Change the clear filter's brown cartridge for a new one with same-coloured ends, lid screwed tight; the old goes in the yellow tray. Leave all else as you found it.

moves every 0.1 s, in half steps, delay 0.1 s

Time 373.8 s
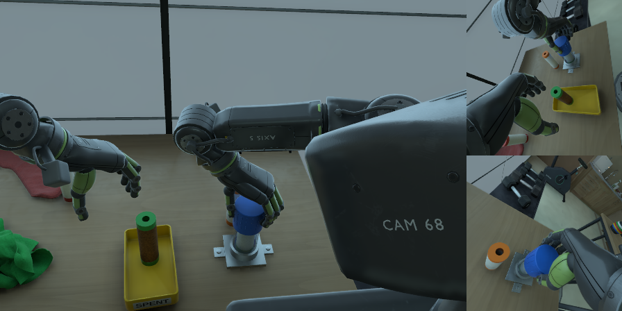C539 R519633379500600502600500495051t506515624i526580626m503582626r487575621l472577609e564570359 L457614362500600500426500433074t515498625i521409625m504409625r488409621l472407608e408582281

R508496498496500500500t500499500i500501500m501500500r500499500
R508494498496500500500t500498500i500502500m501502500r500501500l500503500
R508494498497500501500t500497500i500505500m500505500r500504500l500505500
Rt504489499i499512499m500512499r500513500l500512500
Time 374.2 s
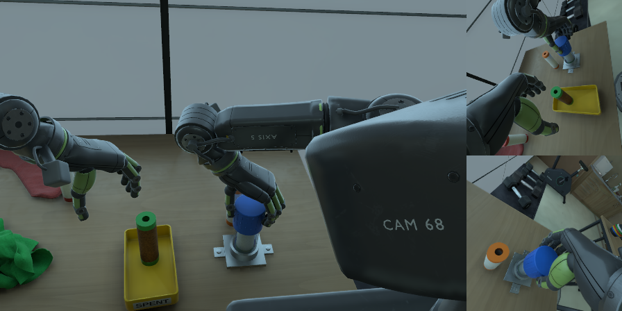C539 R520632379500600500600500497057t505510624i526581626m504583626r487575621l472579609e564570360 L457614362500600500426500433074t515498625i521409625m504409625r488409621l472407608e408582281

R501496498497500501500t508478499i498521500m500522500r500521500l500520496
R501482498t510477498i496516500r500523500l500518494
R501460498t506489500i496508500m500508500e495466490
R507434497502488501500t503501501i497501500m500499500r501507500e504440486
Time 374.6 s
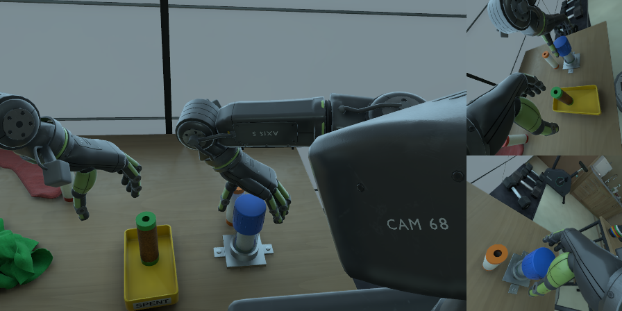C539 R521630379500600499600500498096t514488623i523601626m504605626r487598622l473598606e565569359 L457614362500600500426500433074t515498625i521409625m504409625r488409621l472407608e408582281

R513416494502472501500m500497499e518428486
R530420490500462500500e539432491
R550440488498460499500e560452502
R551462489498466499500t500501500e562472506
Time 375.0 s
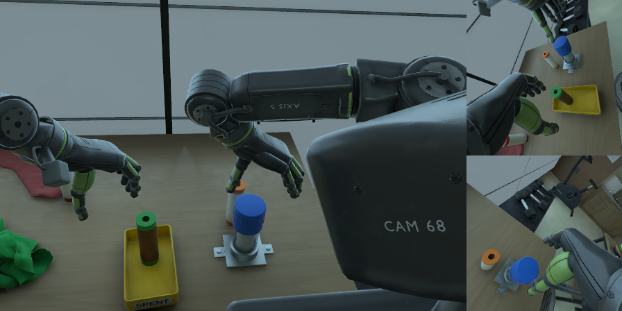C539 R526612377500600500597500523095t515491624i521600626m504602625r488602622l473599605e574552358 L457614362500600500426500433074t515498625i521409625m504409625r488409621l472407608e408582281

R541476490500476500500e547476501
R525484494500484500500e526476495
R509494496
R502498497
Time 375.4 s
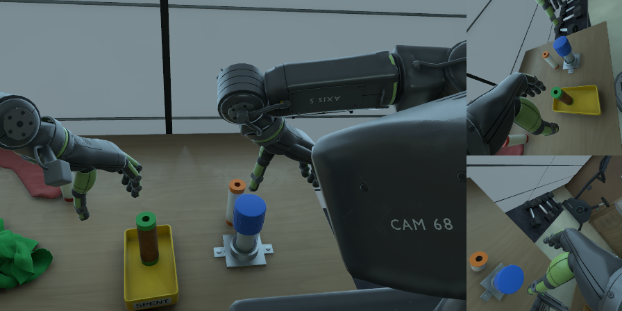C539 R532609376500600500593500536094t515492624i521600626m504602625r488602622l473599605e581548357 L457614362500600500426500433074t515498625i521409625m504409625r488409621l472407608e408582281

hold
hold
hold
hold
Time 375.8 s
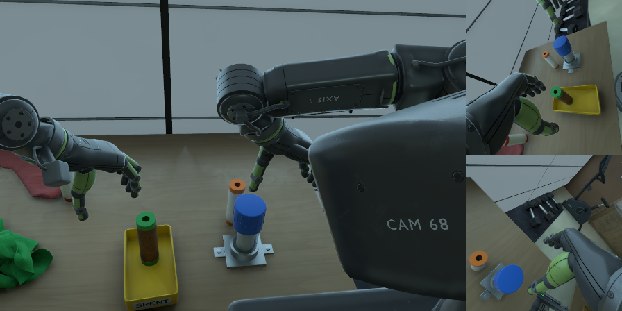C539 R532609376500600499593500536094t515492624i521600626m504602625r488602622l473599605e581548357 L457614362500600500426500433074t515498625i521409625m504409625r488409621l472407608e408582281

hold
hold
hold
hold
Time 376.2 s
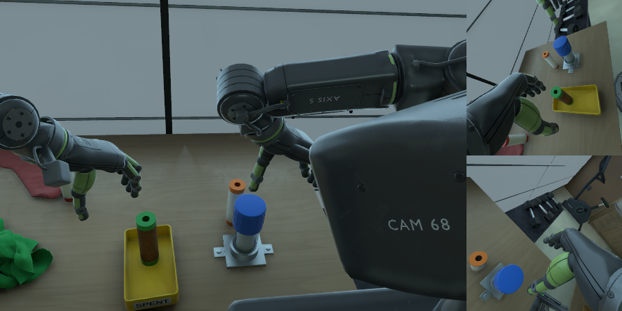C539 R532609376500600499593500536094t515492624i521600626m504602625r488602622l473599605e581548357 L457614362500600500426500433074t515498625i521409625m504409625r488409621l472407608e408582281

hold
hold
hold
hold
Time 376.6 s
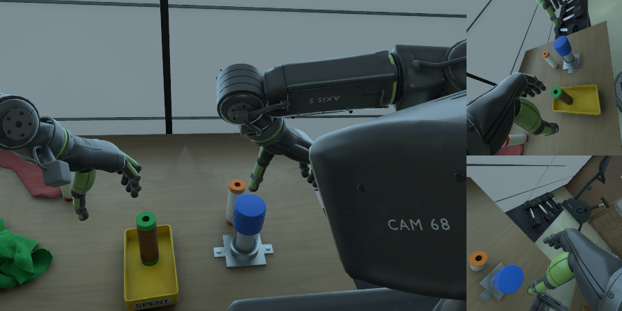C539 R532609376500600499593500536094t515492624i521600626m504602625r488602622l473599605e581548357 L457614362500600500426500433074t515498625i521409625m504409625r488409621l472407608e408582281

done
